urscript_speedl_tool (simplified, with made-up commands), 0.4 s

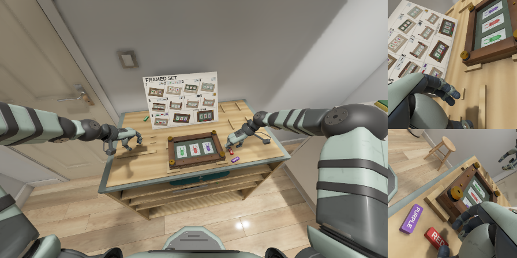R 201 558 381, 0 100 0, -98 0 -17, 18, tips 14 18 91, 14 60 92, 5 37 63, -8 34 55. L -269 478 344, 0 100 -1, -57 -1 -82, 34, tips 13 -16 105, 20 -62 106, 5 -62 106, -8 -34 55. Base. Head 0 47. Camera 1450, 0 73 68, 100 0 0

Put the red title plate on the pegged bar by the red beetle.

right: speedl(in_tool([-0.003, 0.006, 0.030, -0.02, -0.02, 0.00]), a=5)
right: rq_move(204)
right: set_thumb([0.001, 0.002, -0.001])
right: set_index([0.001, -0.005, 0.000])
right: set_middle([-0.001, 0.001, -0.002])
right: set_ring([0.000, 0.002, 0.002])
left: speedl(in_tool([0.000, 0.000, 0.000, 0.00, 0.00, 0.00]), a=5)
left: rq_move(148)
left: set_thumb([0.000, 0.000, 0.000])
left: set_index([0.000, 0.000, 0.000])
left: set_middle([0.000, 0.000, 0.000])
left: set_ring([0.000, 0.000, 0.000])
set_base([0.000, 0.000, 0.000])
set_head([0.00, 0.00])
